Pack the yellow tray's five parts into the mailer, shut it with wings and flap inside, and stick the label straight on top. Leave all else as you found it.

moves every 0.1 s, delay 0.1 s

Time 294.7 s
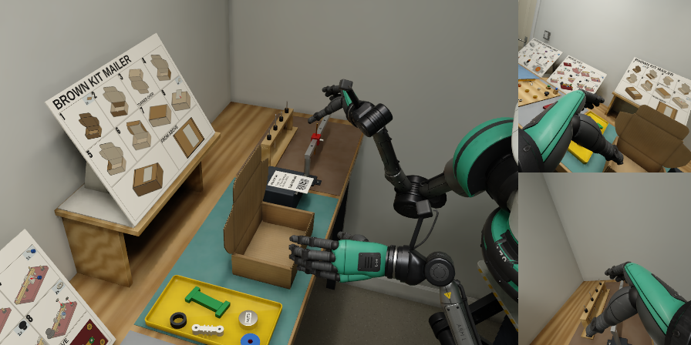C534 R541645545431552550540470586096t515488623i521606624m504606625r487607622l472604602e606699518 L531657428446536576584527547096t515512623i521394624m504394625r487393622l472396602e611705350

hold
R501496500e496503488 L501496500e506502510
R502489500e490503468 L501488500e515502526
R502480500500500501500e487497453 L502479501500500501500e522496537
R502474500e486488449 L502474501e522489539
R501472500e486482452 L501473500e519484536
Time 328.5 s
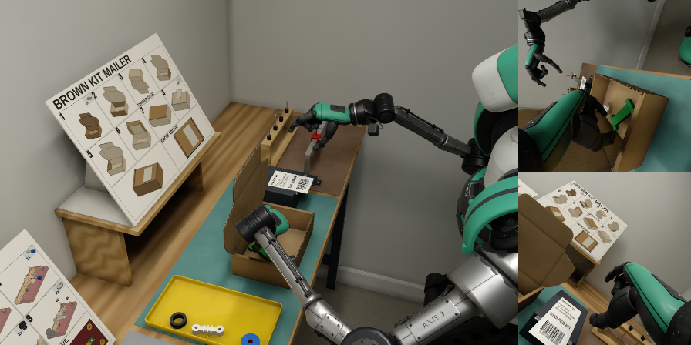C534 R532666537443582508419443511048t515504625i515589625m506544574r490540566l478539560e654678535 L505698470467587536431504428019t515477624i515430625m506457573r490459563l479461559e547668369

L479493449503484492500r500501501e511491462
L477505447502484492500r500501501
L475511448502484493500
L474516450503484493500
L471517451503484493500
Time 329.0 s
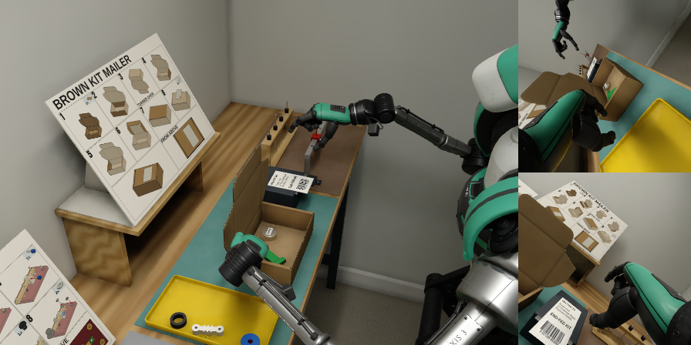C534 R532666537443582508419443511048t515504625i515589625m506544574r490540566l478539560e654678535 L494695444469590531455515412019t515477624i515430625m506457574r490460565l478461560e553664351

L467516454502484493500
L466513459502485494500
L471509470502488495500
L479506480501492497500
L489502490500496499500
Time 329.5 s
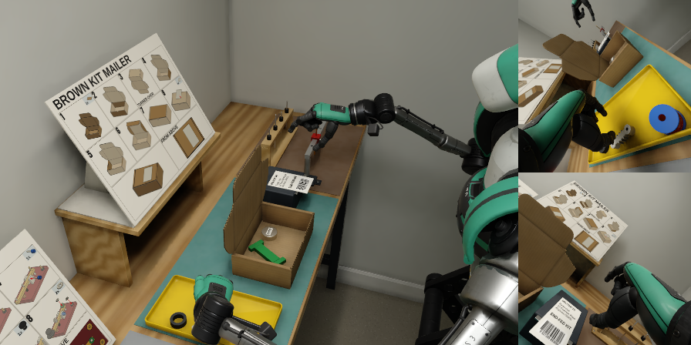C534 R532666537443582508419443511048t515504625i515589625m506544574r490540566l478539560e654678535 L477703422473592528483524404019t515477624i515430625m506457574r490460566l478461560e556663346

hold
L500499500
hold
hold
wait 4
L501503500
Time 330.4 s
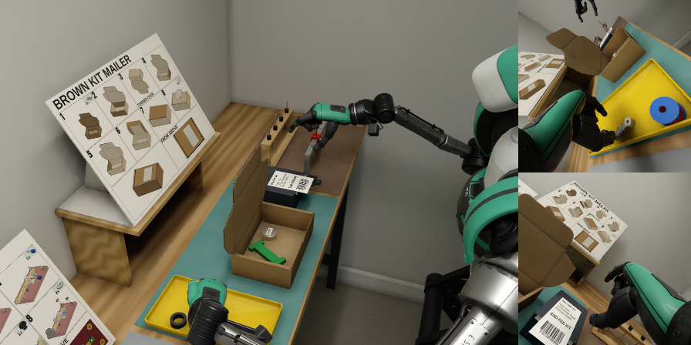C534 R532666537443582508419443511048t515504625i515589625m506544574r490540566l478539560e654678535 L475703420472592527485523404019t515477624i515430625m506457574r490460566l478461560e555663347

L501507500500499500500
L501510499
L500511499
L501510501
L501507503
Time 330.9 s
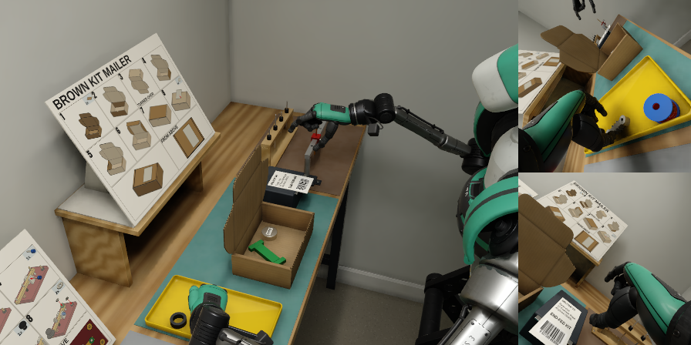C534 R532666537443582508419443511048t515504625i515589625m506544574r490540566l478539560e654678535 L475707420472592527486523404019t515477624i515430625m506457574r490460566l478461560e556664347

L502503504
L502501505
L503500507t500499500
L503499509
L503499510
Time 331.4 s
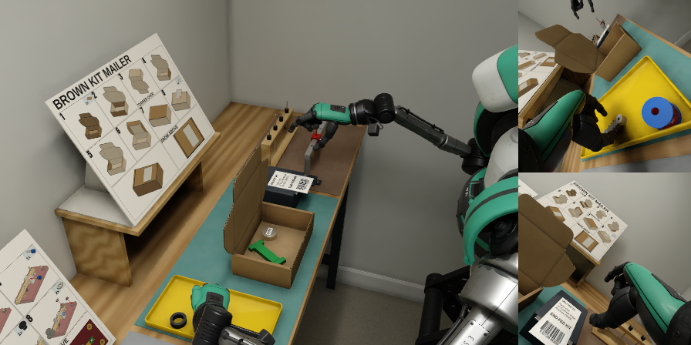C534 R532666537443582508419443511048t515504625i515589625m506544574r490540566l478539560e654678535 L476709422472592527486523404019t515477624i515430625m506457574r490460566l478461560e556665348

L503500510
L503500508
L502500505
L501500503
hold
